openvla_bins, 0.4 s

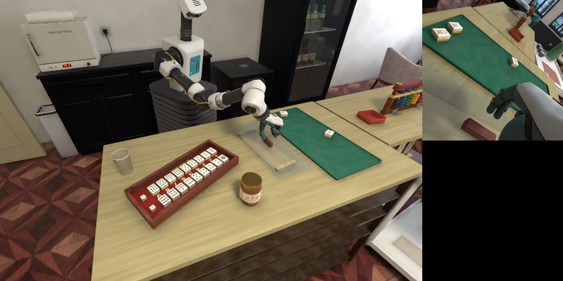R 256 -23 930, 6 80 60, 93 -26 26, 41, tips 15 19 124, 23 75 125, 6 75 125, -10 40 66, -21 39 59. Base. Camera 611, -3 -80 -60

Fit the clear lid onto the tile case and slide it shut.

128 142 138 128 127 127 76 128 129 128 128 125 128 128 124 128 128 128 128 128 128 128 128 128 128
